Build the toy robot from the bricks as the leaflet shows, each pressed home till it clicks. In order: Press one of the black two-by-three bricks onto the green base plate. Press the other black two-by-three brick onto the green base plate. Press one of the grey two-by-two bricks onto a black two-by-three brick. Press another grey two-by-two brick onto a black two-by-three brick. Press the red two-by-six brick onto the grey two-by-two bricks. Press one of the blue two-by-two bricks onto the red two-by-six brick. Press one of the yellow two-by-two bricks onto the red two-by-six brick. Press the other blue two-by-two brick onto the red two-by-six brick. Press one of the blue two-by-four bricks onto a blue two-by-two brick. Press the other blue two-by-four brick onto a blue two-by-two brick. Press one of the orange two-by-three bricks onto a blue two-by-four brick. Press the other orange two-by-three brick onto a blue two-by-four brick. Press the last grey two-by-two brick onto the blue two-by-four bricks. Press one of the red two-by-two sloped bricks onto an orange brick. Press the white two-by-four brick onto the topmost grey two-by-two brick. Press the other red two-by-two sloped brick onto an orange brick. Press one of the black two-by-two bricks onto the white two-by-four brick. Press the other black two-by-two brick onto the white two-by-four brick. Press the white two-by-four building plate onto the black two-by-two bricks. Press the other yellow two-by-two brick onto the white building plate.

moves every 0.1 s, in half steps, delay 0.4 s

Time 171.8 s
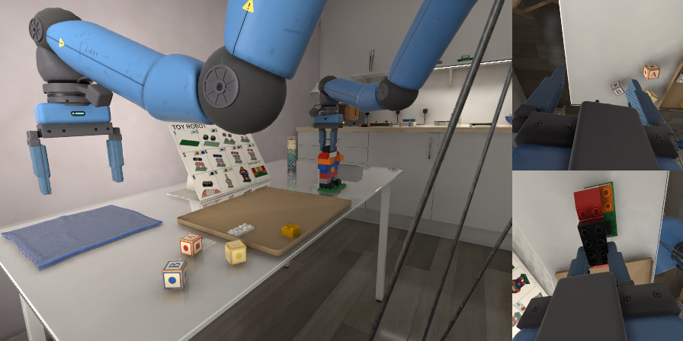C511 R568535513500600501577501436030e592489438 L428529365500600500572500570094e496495332

hold
R501502498498500499511
hold
hold
hold
R500496500
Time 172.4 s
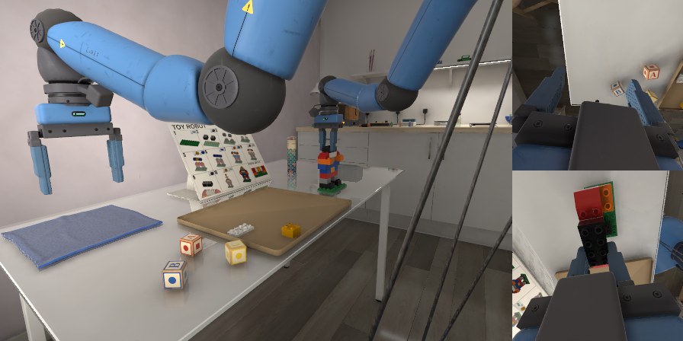C511 R568535513500600501577501436030e593489438 L428529365500600500572500570094e496495332

R499478497
R493460492
R474456467
R454466441
R439484422504500502500
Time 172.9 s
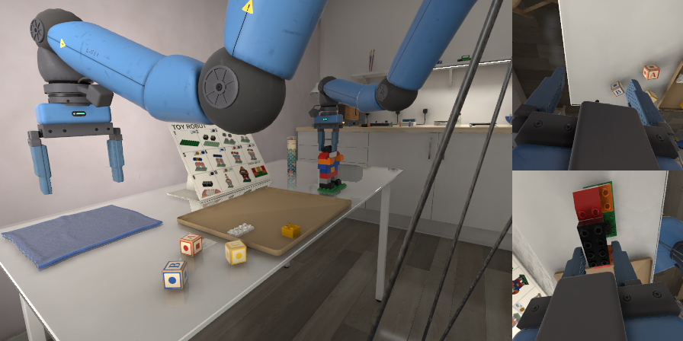C511 R568535513500600500577500436041e592489438 L428529365500600500572500570094e496495332

R433500415505500503500
R432512412
R434520413497498501500
R436528414496500500500
R437532417496500498500
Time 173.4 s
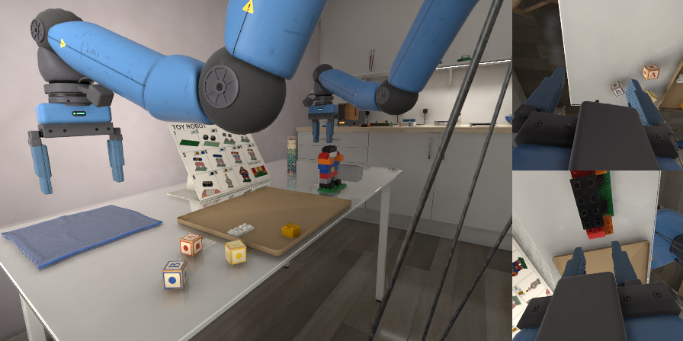C511 R557527499499600502577502436041e590494428 L428529365500600500572500570094e496495332

R437530417496500498500
R435530416
R435530416
R438532415
R437530417
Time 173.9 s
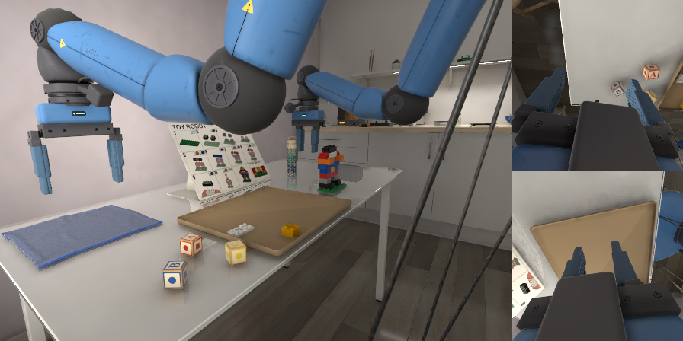C511 R541533478500600501577501437041e588497417 L428529365500600500572500570094e496495332

R435530416499498502500
R435530416
R437530417
R436530418
R437530417
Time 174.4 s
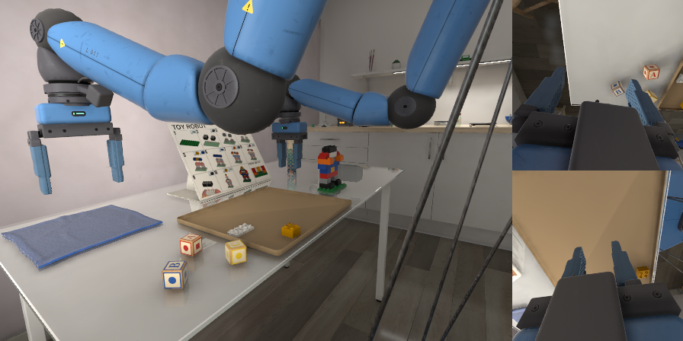C511 R521542453501600500577500437041e584499406 L428529365500600500572500570094e496495332

R435530416
R434530417
R439534422
R446536430
R462536452
